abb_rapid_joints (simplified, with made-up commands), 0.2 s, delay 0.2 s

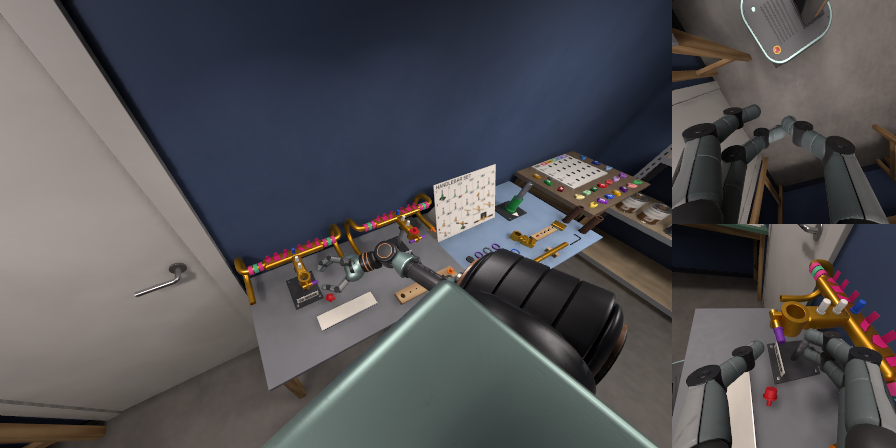R joints -16 34 94 93 -52 -9, 445 -254 1007, 49 71 -51, 87 -41 27, 44, tips 0 -31 146, 12 31 147, -12 30 147. L joints -42 14 128 12 -87 -27, 192 267 944, -2 -2 -100, -81 58 0, 8, tips 0 6 144, 12 -33 146, -12 -5 145. Torso joints 932. Base. Head -38 47. Camera 113 -50 1693, 54 -42 -73, -61 -79 0
T_ROB_R: MoveAbsJ [-15.6,33.8,94.5,93.4,-52.1,-9.2], v10, fine, tool0;
T_ROB_R: g_MoveTo 44.2;
T_ROB_R: Set_thumb [0.0,-31.0,145.5];
T_ROB_R: Set_index [11.5,30.6,146.7];
T_ROB_R: Set_middle [-11.5,30.0,146.8];
T_ROB_L: MoveAbsJ [-41.6,13.9,128.4,11.7,-86.8,-27.1], v10, fine, tool0;
T_ROB_L: g_MoveTo 7.9;
T_ROB_L: Set_thumb [0.0,5.8,143.8];
T_ROB_L: Set_index [11.5,-33.4,146.5];
T_ROB_L: Set_middle [-11.5,-5.0,144.8];
Set_torso [931.8];
Set_base [0.0,0.0,0.0];
Set_head [-37.7,47.1];

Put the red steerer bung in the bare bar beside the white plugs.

T_ROB_R: MoveAbsJ [-6.3,25.4,80.3,66.1,-61.9,-5.4], v600, fine, tool0;
T_ROB_R: g_MoveTo 45.6;
T_ROB_R: Set_thumb [0.0,-31.7,145.5];
T_ROB_R: Set_index [11.5,31.0,146.6];
T_ROB_R: Set_middle [-11.5,31.2,146.8];
T_ROB_L: MoveAbsJ [-41.6,13.8,128.5,11.6,-86.8,-27.1], v10, fine, tool0;
T_ROB_L: g_MoveTo 6.9;
T_ROB_L: Set_thumb [0.0,5.3,143.6];
T_ROB_L: Set_index [11.5,-33.0,146.4];
T_ROB_L: Set_middle [-11.5,-4.5,144.6];
Set_base [0.0,-0.1,0.0];
